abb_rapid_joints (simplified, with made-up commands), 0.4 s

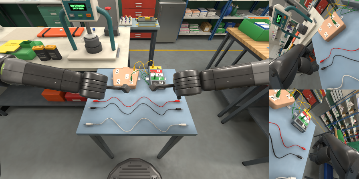R joints 107 44 -115 131 -129 92 -87, 406 -211 134, 0 -30 -96, 99 -14 4, 11, tips 15 28 124, 15 65 125, 6 44 74, -10 41 66, -21 39 59. L joints 101 38 -108 131 50 -97 96, 403 166 136, 4 27 -96, -99 -11 -7, 11, tips 15 -28 125, 15 -65 125, 6 -43 74, -10 -40 66, -21 -39 59. Torso joints 350. Base. Head 0 49. Camera 73 0 558, 65 0 -76, 0 -100 0
T_ROB_R: MoveAbsJ [106.6,44.2,-114.8,131.4,-128.7,91.7,-87.1], v10, fine, tool0;
T_ROB_R: g_MoveTo 11.3;
T_ROB_R: Set_thumb [15.3,28.2,123.8];
T_ROB_R: Set_index [15.2,65.4,125.4];
T_ROB_R: Set_middle [6.2,43.6,74.0];
T_ROB_R: Set_ring [-9.6,40.6,65.9];
T_ROB_R: Set_little [-21.5,39.4,59.1];
T_ROB_L: MoveAbsJ [100.9,38.0,-107.9,131.0,50.3,-97.0,96.2], v10, fine, tool0;
T_ROB_L: g_MoveTo 10.8;
T_ROB_L: Set_thumb [15.1,-28.4,124.6];
T_ROB_L: Set_index [15.4,-65.3,125.3];
T_ROB_L: Set_middle [6.0,-43.0,74.1];
T_ROB_L: Set_ring [-10.0,-40.3,66.4];
T_ROB_L: Set_little [-21.2,-39.4,59.4];
Set_torso [350.2];
Set_base [0.0,0.0,0.0];
Set_head [0.0,49.1];

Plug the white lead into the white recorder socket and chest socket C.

T_ROB_R: MoveAbsJ [102.3,33.6,-123.7,138.8,-131.2,107.8,-79.0], v300, fine, tool0;
T_ROB_R: g_MoveTo 11.1;
T_ROB_R: Set_thumb [15.2,28.1,123.8];
T_ROB_R: Set_index [14.8,64.6,125.2];
T_ROB_R: Set_middle [6.0,44.3,73.6];
T_ROB_R: Set_ring [-9.6,40.6,66.0];
T_ROB_R: Set_little [-21.3,39.4,59.2];
T_ROB_L: MoveAbsJ [101.9,28.9,-122.2,137.7,50.7,-108.4,103.5], v300, fine, tool0;
T_ROB_L: g_MoveTo 10.6;
T_ROB_L: Set_thumb [15.1,-27.9,124.8];
T_ROB_L: Set_index [14.8,-65.5,125.3];
T_ROB_L: Set_middle [5.8,-43.4,73.7];
T_ROB_L: Set_ring [-10.1,-40.0,66.0];
T_ROB_L: Set_little [-20.8,-39.5,58.9];
Set_torso [344.4];
Set_base [0.0,0.1,0.0];
Set_head [-0.1,49.0];
